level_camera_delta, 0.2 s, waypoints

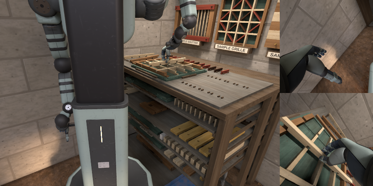R 168 249 1086, 2 100 3, -50 -2 87, 5, tips 13 30 104, 21 47 106, 6 49 105, -8 36 47. L -426 660 859, -4 100 6, 50 8 -86, 81, tips 13 10 103, 18 -89 104, 3 -89 105, -11 -90 102. Base. Camera 1150, 1 40 92, 100 -3 0

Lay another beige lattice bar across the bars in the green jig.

R500503500500500500495t503514495i497492497m499495498r500500500 L500500500 B500500500
